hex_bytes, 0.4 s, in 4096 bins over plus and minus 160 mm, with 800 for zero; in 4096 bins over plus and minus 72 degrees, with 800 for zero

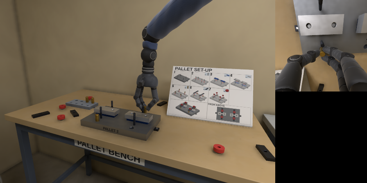R 47 303 824, -3 100 2, -87 -3 49, 5, tips 0 -14 176, 15 14 177, -15 12 178. Base. Camera 1239, 0 26 97, 100 -1 0

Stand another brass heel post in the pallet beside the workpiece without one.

7FF803883800800800FFF800800800800800800800800800800800800
